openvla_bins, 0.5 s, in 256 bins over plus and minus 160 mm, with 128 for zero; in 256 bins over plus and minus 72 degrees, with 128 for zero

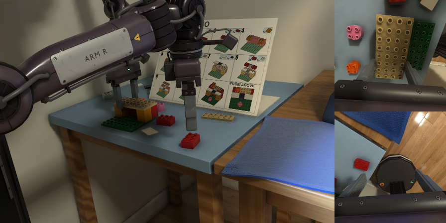R 48 4 670, 9 93 35, -3 35 -94, 110. L -127 -32 1022, 9 93 35, -59 33 -74, 63. Base. Camera 1129, -9 -93 -35

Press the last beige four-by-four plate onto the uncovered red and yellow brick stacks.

128 128 128 128 128 128 255 128 127 128 128 128 128 180 128 128 128
